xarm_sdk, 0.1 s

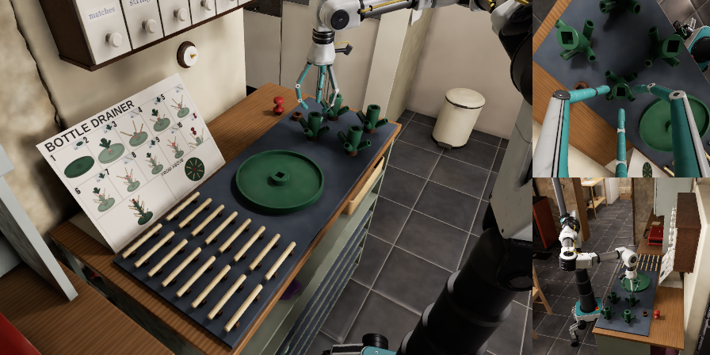R 410 -533 138, 0 0 -100, 7 100 0, 51, tips 0 -32 200, 28 16 199, -28 16 199. Camera 333 480 723, 17 -73 -66, -97 -23 0
arm.set_servo_cartesian([410.1, -532.5, 138.5, -179.9, 0.1, 176.0])
arm.set_gripper_position(250)
arm.move_thumb(0.0, -32.3, 199.6)
arm.move_index(27.9, 15.9, 199.2)
arm.move_middle(-27.6, 15.7, 199.3)

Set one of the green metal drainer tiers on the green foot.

arm.set_servo_cartesian([409.9, -533.0, 128.0, -179.9, 0.0, 176.0])
arm.move_thumb(0.0, -32.1, 199.5)
arm.move_index(27.7, 16.1, 199.3)
arm.move_middle(-28.0, 15.8, 199.3)
